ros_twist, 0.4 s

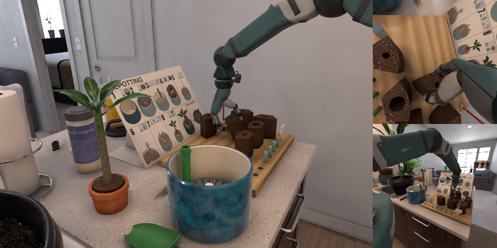R 633 170 1005, -29 -53 -80, 39 70 -60, 45, tips 15 18 124, 23 78 125, 6 78 125. Base. Camera -84 759 1358, 82 -45 -36, -49 -87 -3

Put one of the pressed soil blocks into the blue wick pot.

twist: {linear: {x: 0.000, y: 0.001, z: 0.012}, angular: {x: 0.00, y: 0.00, z: 0.00}}
gripper: {position: 0.030}
thumb: {thumb_x: 0.000, thumb_y: 0.000, thumb_z: 0.000}
index: {index_x: 0.000, index_y: 0.000, index_z: 0.000}
middle: {middle_x: 0.000, middle_y: 0.000, middle_z: 0.000}
cmd_vel: {linear: {x: 0.000, y: 0.000}, angular: {z: 0.000}}
